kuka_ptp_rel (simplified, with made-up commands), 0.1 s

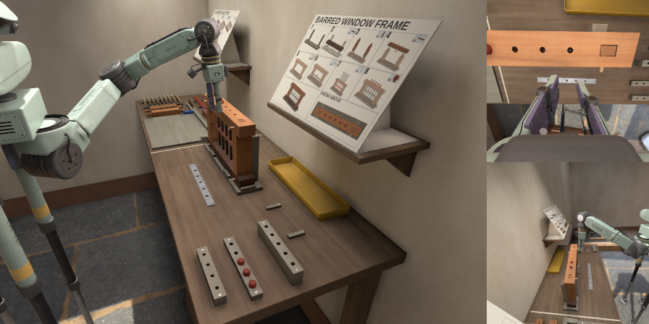R joints -57 113 68 83 -109 -109 -34, 738 95 305, 8 -1 -100, 1 -100 1, 32. Torso joints 606. Base. Camera 444 -871 622, 33 81 -48, 93 -38 0

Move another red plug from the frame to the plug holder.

PTP_REL {A1 0.76, A2 0.02, A3 1.11, A4 -4.68, A5 1.31, A6 -0.90, A7 4.31}
